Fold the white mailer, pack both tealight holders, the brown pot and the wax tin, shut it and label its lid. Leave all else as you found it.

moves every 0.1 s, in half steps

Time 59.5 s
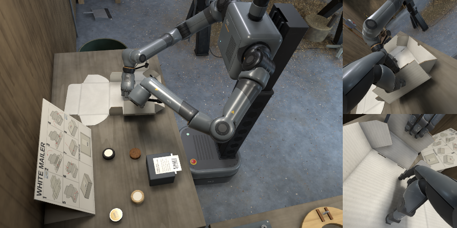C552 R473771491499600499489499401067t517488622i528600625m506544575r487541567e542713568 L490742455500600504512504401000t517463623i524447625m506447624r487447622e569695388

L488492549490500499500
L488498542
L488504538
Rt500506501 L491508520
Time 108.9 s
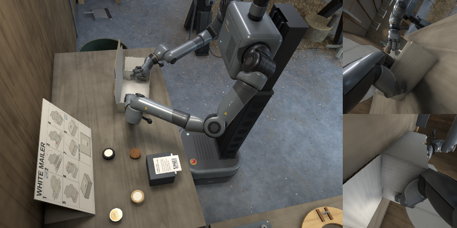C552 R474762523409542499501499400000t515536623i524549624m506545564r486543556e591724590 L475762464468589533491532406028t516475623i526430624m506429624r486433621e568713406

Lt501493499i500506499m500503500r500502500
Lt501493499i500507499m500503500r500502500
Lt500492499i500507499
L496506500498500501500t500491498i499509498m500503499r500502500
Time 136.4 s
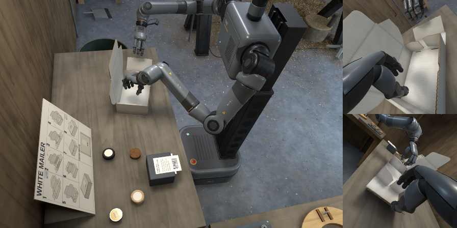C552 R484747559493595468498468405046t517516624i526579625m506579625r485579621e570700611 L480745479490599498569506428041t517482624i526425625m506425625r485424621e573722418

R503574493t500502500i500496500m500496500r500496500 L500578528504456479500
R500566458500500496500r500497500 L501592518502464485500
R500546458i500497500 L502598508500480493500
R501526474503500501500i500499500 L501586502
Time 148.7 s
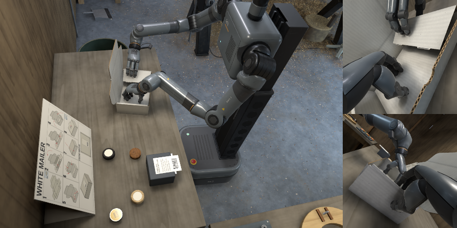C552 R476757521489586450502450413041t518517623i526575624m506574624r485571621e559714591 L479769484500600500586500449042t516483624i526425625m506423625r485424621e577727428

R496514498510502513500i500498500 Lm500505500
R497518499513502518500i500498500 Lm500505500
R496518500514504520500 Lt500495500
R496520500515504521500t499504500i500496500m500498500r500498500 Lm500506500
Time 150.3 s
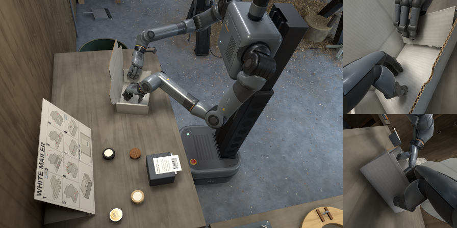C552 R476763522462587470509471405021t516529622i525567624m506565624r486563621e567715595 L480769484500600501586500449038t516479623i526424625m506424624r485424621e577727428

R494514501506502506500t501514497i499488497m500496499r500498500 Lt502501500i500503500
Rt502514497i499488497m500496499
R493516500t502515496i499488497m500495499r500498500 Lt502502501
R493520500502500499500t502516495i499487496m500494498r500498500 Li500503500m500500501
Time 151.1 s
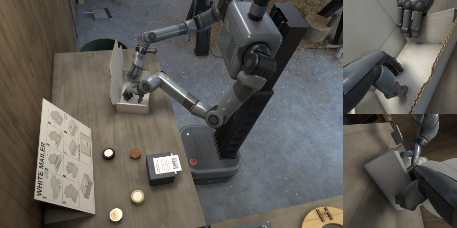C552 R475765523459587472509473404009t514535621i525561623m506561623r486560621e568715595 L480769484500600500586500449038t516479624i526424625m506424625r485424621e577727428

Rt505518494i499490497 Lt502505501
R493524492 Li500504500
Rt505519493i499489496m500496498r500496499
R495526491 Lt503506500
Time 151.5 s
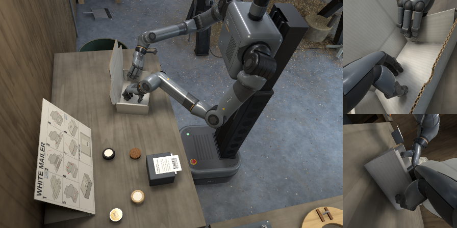C552 R475765524459587472509473404008t515536620i525560623m506561623r486560621e568715595 L480769484500600500586500449038t516480624i526425625m506425625r485424621e577727428

R494534494t505520492i499488495m500495498
R495540496t505521492 L505530492
R495538496i499488496 Li500504499
R496536493t506519493i499488496r500495498
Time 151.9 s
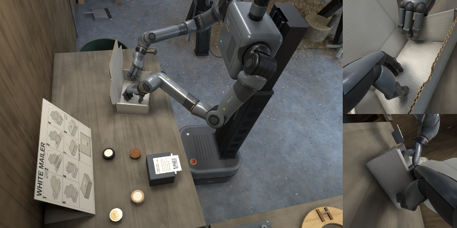C552 R475766524458586472509473404004t514539619i525559623m506560622r486560621e568716595 L480769484499600500586501449041t518482623i526424625m506425625r485424621e577727428

Rt506520493 Lt500504501
R496534493 L501528495
Rt507522491i499487495m500495498 Lt499504501i500502500
Lt499505501
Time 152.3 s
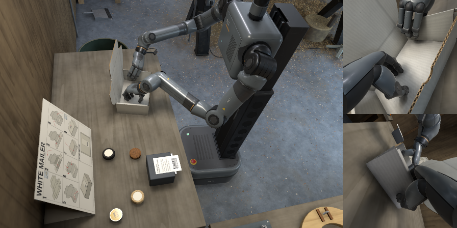C552 R475766524458587472509473404003t514539619i525559623m506560622r486560621e568716595 L480769484500600499586499449038t518481623i526428624m506424624r485424621e577727428

R494534494502500499500t507521491 Li500500501
R490532495511504510500t506515495i499491497m500497499r500496499 Li500499501
R485532495519508519500t505510498i499493498m500498500r500497499 Lt499505501
R485532495519510524500t504506499i500495498m500499500 Li500498500m500501500
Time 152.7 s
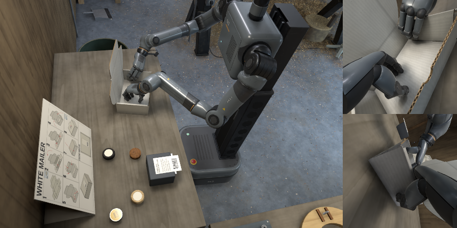C552 R474767524448584482507483402004t516539620i525559623m506560623r486560621e570716596 L480769484500600500586500449038t518481624i526428625m506424625r485424621e577727428

R485528495516510523500t503504500i500496499m500499500r500498499 Lt498506500i500497500
R488524496515510521500t502504500i500498499m500501500
R490528495514510520500t501503500 Li500496500
Rt500505499i500495499m500497500r500498499 Li500496501
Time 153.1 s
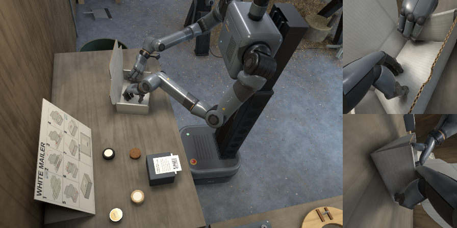C552 R473767524438578492503492400007t518537621i525559623m506561623r486560621e575719594 L480769484501600500586499449038t518481623i526428624m506425624r485424621e577727428

R493530497507504508500t500505499 Lt497506501i500495501m500501501
Rt500506499i500497500
Li500495501m500502501
Lt497506500i500495501
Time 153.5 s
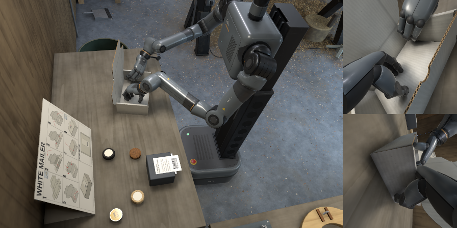C552 R473767524437578494501493400006t518536622i525558623m506559624r486560620e576720593 L480769484500600500586500449039t518481624i526426625m506425625r485424621e577727428

Rt500507498i500496499m500498499
R494530501t500504499i500498500m500499500 Lt497506500i500495501
R493534504t500501500i500499500
R493540504t500499500i500501500m500501500r500501500 Li501494500
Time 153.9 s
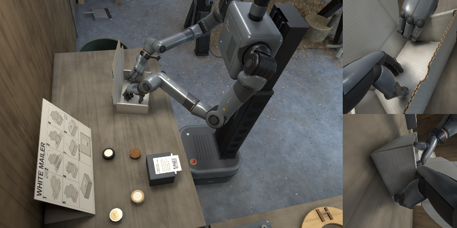C552 R473768524437578493501493400007t518535622i525558624m506559624r486560620e576720593 L480769484500600500586500449041t516483624i526426625m506425625r485424621e577727428

R494544506t500499500i500502500m500502500r500502500 Lt498504500
R494546506t500498500i500503500m500503500r500503500
Rt500498500i500503500m500504500r500503500
Rt501497500i500503500r500503500 Lt499503500
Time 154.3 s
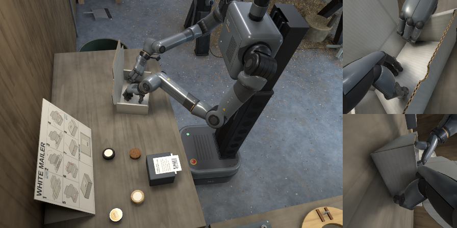C552 R473768523438578494501493400013t517532623i525561624m506562624r486563620e575720592 L480769484500600500586500449043t516483624i526422625m506425625r485424621e577727428

Rm500502500 Li500500501
R495542508i500502500m500502500r500503500 Lt499502500
Rt499498501i500503501m500503501 Li500501500
R495544508t499497501i500503501r500502501 Li500502500m500502500
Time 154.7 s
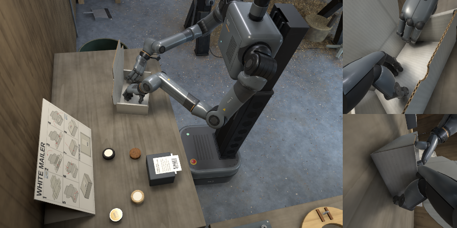C552 R473768523438578494501493400018t518530623i525564624m506565624r486566620e575720592 L480769484499600500586501449043t516483623i526422625m506425625r485424621e577727428

R494548509i500503501r500502501
Rt499498500i500502500m500501500 Lt499501501i500503500
R495550510 Lt500500501
Rt500499500i500501500 Li500504500
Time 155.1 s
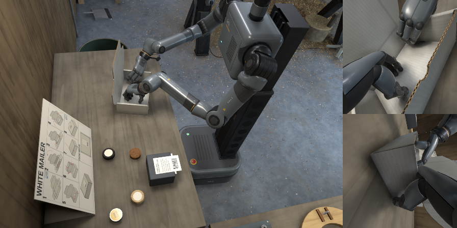C552 R473769523439579494501493400023t517527623i525566624m506567624r486567621e575720592 L480769484500600500586500449042t516482624i526421625m506426625r485424621e577727428

Rt500499500 Li500505500
Lt500501500i499506500
Li499507499
L491508501499500498500i499508499
R495548510 Lm500499500
Lt501500500
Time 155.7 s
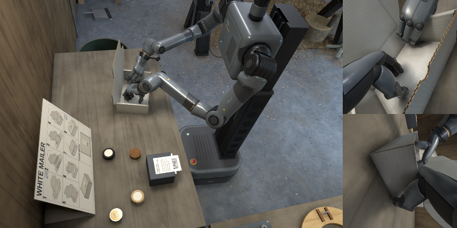C552 R473769523439579494500493400023t517527623i525567625m506567624r486567621e575720592 L480769484500600500586500449039t516483624i526428624m506427625r485424621e577727429

Li500498500
Li500496501m500498500
L492506502t501499500
Li500498500
Lt500499500i500497500
hold
R496544512t500496500i500504500m500504500r500504500 Lt500503500i501494500m500497500r500497500
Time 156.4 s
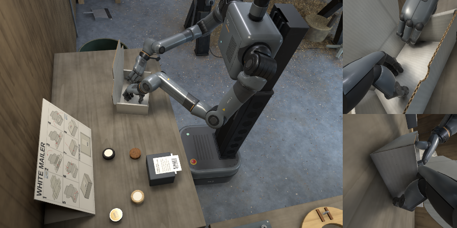C552 R473769523439579494500493400023t517527623i525567625m506567624r486567621e575720592 L480769484500600500586500449040t517482624i526425625m506425625r485424621e577727429

R496532512t500490500i501510500m500510500r499510500 Lt500510500i501488500m500491500r499492500
R496520512t500485500i501515500m500515500r499514500 Lt500518499i502481499m500486500r499487500
R496504509t500483500i502517500m500517500r498517500 Lt500524498i502476498m500481500r498483500
R499484505t500486500i501513500m500513500r499513500 L497502499499500498500t500520499i502477497m500476499r499484499
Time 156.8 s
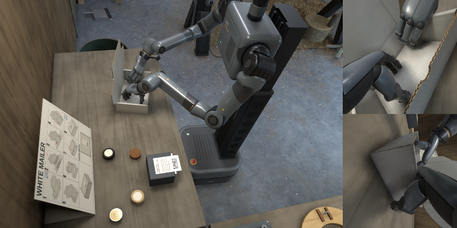C552 R472768524438579495500494400052t517513624i527581625m506581624r484581621e576720593 L479769484500600500586500449071t517498623i528407624m506414624r484411622e577727428

R505452501 L502496496498500497500t500510500i501491500m500476499r499489499
R513424499 L506478494t500501501i500501501m500482498
R522408498e514488520 L504436495m500497500
R530404503498504501500e519492516 L502402496500498500500i500504501m500507501
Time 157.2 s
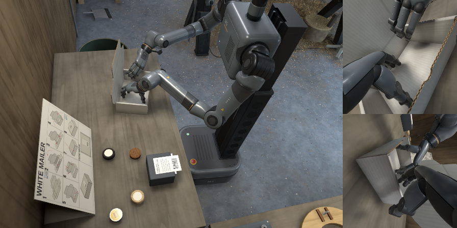C552 R475753524436577494501494400067t517504623i527589625m506589624r484589621e578718596 L480763484502600499586498449096t517508624i529399624m506390623r483401621e576726427

R534420514495516496500e534500510 L505392492499496498500m500509502
R534444526489530490500e547510497 L513406478499490498500
R527470540485544483500e558522479 L528440446500482500500m500503500
R520488549481552481500e557530463 L544474415500474500500
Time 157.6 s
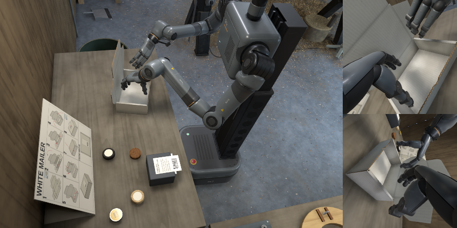C552 R482740529441581501480488403068t517504623i527589625m506589624r484589621e587720596 L483743478501600499590498456090t517507624i528400625m506399625r483401621e576725424

R516496549480556479500e554532454 L552494401501470497500
R514496550482558478500 L552500401501470497500
R513498556482558478500 L552502403499470498500
R513500556482558478500 L549504403499470498500
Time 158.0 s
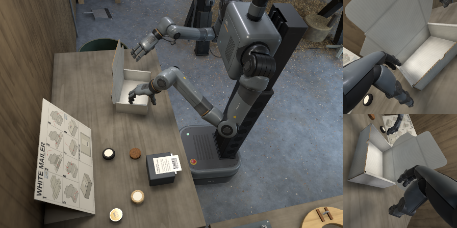C552 R486739540457590511440481422068t517504623i527589625m506589624r484589621e597726586 L494742457502600500597498477090t517507624i528400625m506400624r483401621e592728417

R513498553483556480500 L542504400499470498500
R513498553483556480500 L532504394499474498500
R512498551480558479500 L509506392499480498500
R510498552480558479500 L488508391497484499500
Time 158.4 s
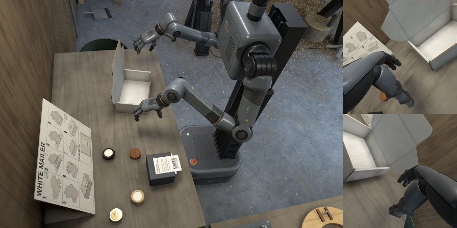C552 R489738552476597511411483457068t517504623i527589625m506589624r484589621e601730576 L500743435502600501600498495090t517507624i528400625m506400624r483401621e604727412

R510498555482556478500 L479510391498486501500
R511500554482556478500 L480510393500488500500
R513498553482556478500e477506486 L480508390500488500500
R512498547484550482500e476502503 L479506391498488501500
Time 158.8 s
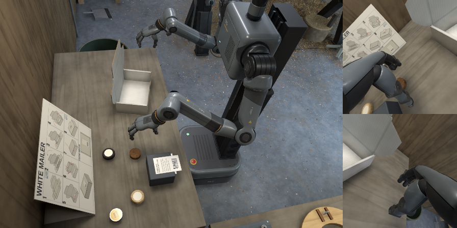C552 R493738564495600503400495499068t517504623i527589625m506589624r484589621e598732570 L496744411502600501600498505090t517507624i528400625m506400624r483401621e604724407

R505498527491528489500 L480506393498488501500
R501500509 L478508394500486500500
R500500500502500499500 L479508391499486498500
L480508393498488501500
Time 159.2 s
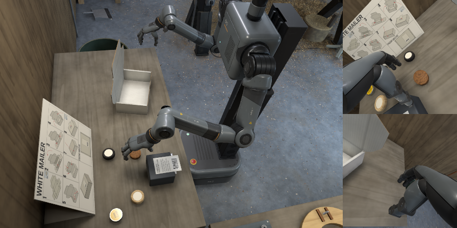C552 R494737567500600500401500512068t517504623i527589625m506589624r484589621e596732570 L491746388503600501599497514090t517507624i528400625m506400624r483401621e599721401

L480506393498488501500
R500502500500500500500 L480506393498488501500
L480506393498488501500
L480508393500486500500
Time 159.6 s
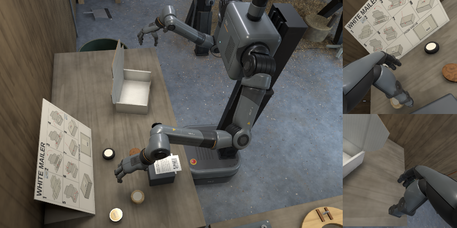C552 R494738567500600500401500512068t517504623i527589625m506589624r484589621e596732570 L486747364502600501597497523090t517507624i528400625m506400624r483401621e592716396

L480508393498486501500
L480508393497488499500
L478510394497488499500
L480522405498488501500
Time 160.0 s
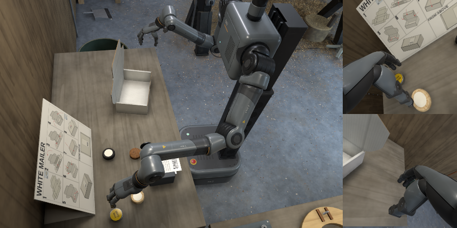C552 R494738567500600500401500512068t517504623i527589625m506589624r484589621e596732570 L482748341503600502595497533090t517507624i528400625m506400624r483401621e580707392

L487556436498492501500
L494574466
L498550489
L499516498
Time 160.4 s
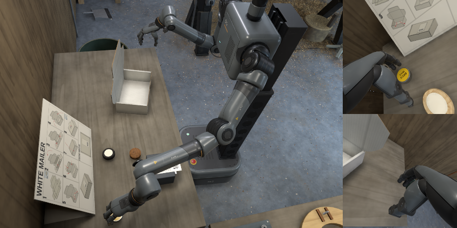C552 R493738567500600500401500512068t517504623i527589625m506589624r484589621e596732570 L480760331502600502593497536090t517507624i528400625m506400624r483401621e572703392

hold
hold
hold
hold
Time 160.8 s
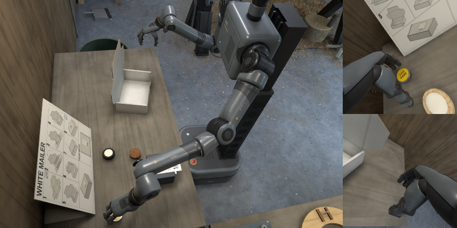C552 R494738567500600500401500512068t517504623i527589625m506589624r484589621e596732570 L480760331502600501593498536090t517507624i528400625m506400624r483401621e572703393

R501498502
R503498501
hold
hold
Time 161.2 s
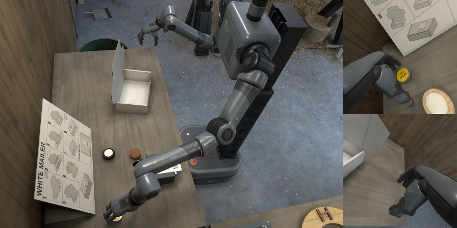C552 R494737567500600500401500512068t517504623i527589625m506589624r484589621e596732570 L480760332502600501593498536090t517507624i528400625m506400624r483401621e572703393

hold
B501500500
B508500500
B515500500
B515500500
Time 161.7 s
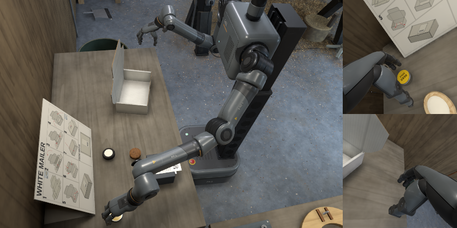C552 R491737567500600500401500512068t517504623i527589625m506589624r484589621e593732570 L477759331502600501593498536090t517507624i528400625m506400624r483401621e569703392

hold
hold
hold
hold
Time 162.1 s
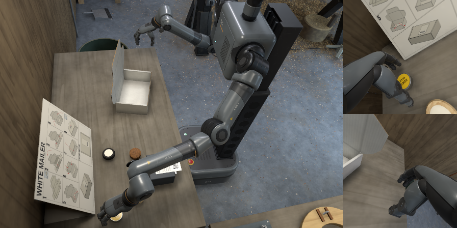C552 R488738566500600500401500512068t517504623i527589625m506589624r484589621e591732570 L474760331502600501593497536090t517507624i528400625m506400624r483401621e567703392

hold
hold
hold
hold
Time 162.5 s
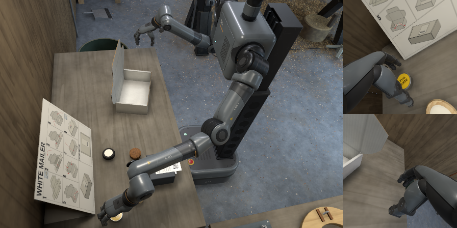C552 R488738566500600500401500512068t517504623i527589625m506589624r484589621e591732570 L474760331502600501593498536090t517507624i528400625m506400624r483401621e567703392

hold
hold
L493508492498500501500t500496500i499505500m500505500r500505500
L488518484498500504500t500491500i499511500m500511500r501511500
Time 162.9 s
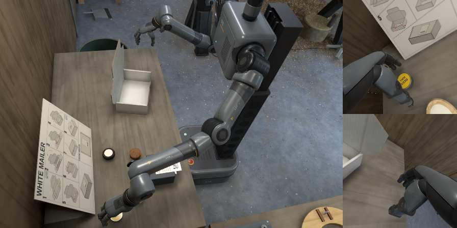C552 R489737566500600500401500512068t517504623i527589625m506589624r484589621e591732570 L474760330502600501593498536088t517506624i528402625m506401624r483401621e566703392

L493532488t500489499i499512500m500513500r501513500
L498538497t500491499i499512500m500512500r501513500
L501534502t500490499i499512500m500512500r501513500
L501524502t500487500i499512500m500512500r501512500
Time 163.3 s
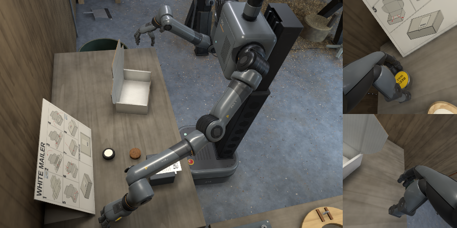C552 R489737566500600500401500512068t517504623i527589625m506589624r484589621e591732570 L473768329500600500593500536060t517493623i527417625m506416624r484418621e561700394

L500514500t500487500i499511500m500512500r501510500
Lt500489500i500505500m500505500r500505500
Lt500501500i500501500m500501500r500504500
Lt500496499i500503499m500501499
